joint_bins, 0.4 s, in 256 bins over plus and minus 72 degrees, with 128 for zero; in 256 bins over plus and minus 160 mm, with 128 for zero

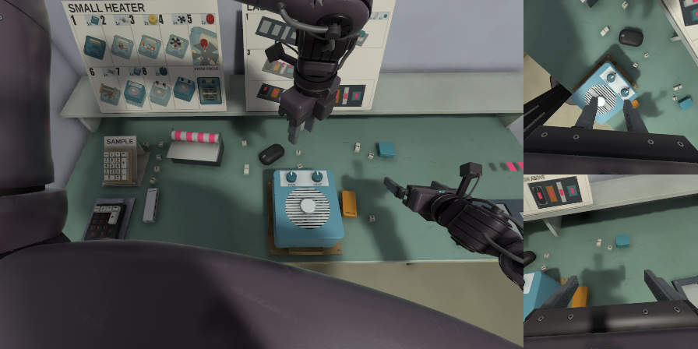R joints -29 54 10 128 -28 -35 -114, 479 -294 179, 76 12 -64, 15 -99 0, 110. L joints 124 11 -114 97 -70 31 51, 459 10 319, 0 0 -100, 83 -55 0, 42. Torso joints 806. Base. Camera 119 14 701, 49 12 -86, 24 -97 0

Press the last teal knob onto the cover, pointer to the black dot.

128 128 128 128 128 128 128 255 128 128 128 128 128 128 128 97 128 128 128 128
